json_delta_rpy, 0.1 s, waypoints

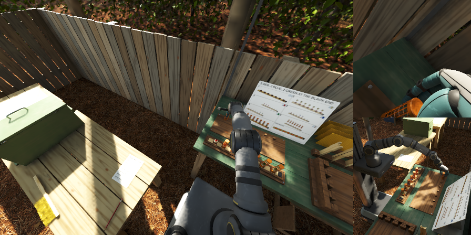R 693 168 60, 3 0 -100, 100 0 3, 19, tips 13 21 104, 20 53 105, 5 53 105. Base. Camera 6 199 725, 54 33 -77, 52 -86 0

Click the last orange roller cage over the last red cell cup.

{"arm": {"position": {"x": 0.8, "y": 0.1, "z": 0.2}, "rotation": {"roll": -0.2, "pitch": -0.2, "yaw": 0.7}, "grip": 0.04, "thumb": {"thumb_x": 0.9, "thumb_y": 10.2, "thumb_z": -2.1}, "index": {"index_x": -0.9, "index_y": -4.5, "index_z": -2.0}, "middle": {"middle_x": -0.3, "middle_y": -4.7, "middle_z": -1.6}}, "base": {"forward": -0.1, "left": 0.0, "turn_left": 0.0}}
